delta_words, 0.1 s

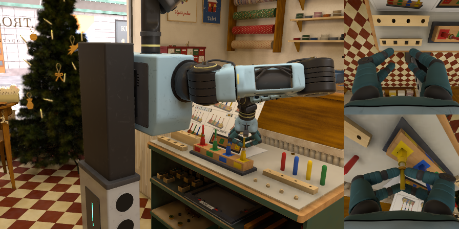R 286 380 1109, 7 95 30, -98 0 21, 6, tips 19 -10 108, 19 12 108, -19 6 108, -19 -6 108. L 15 286 1378, 0 100 -1, 61 -1 -79, 30, tips 18 23 131, 19 -23 131, -19 -23 131, -19 23 131. Base. Camera 481, 0 23 97, 100 -1 0

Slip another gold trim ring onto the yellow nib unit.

R down 3 near 1 tipaway 0 close 6t500502500i500495499m500497498r500503498 L right 1 tipaway 0 close 1t500501500i500500500m500500500r500500500 B500500500
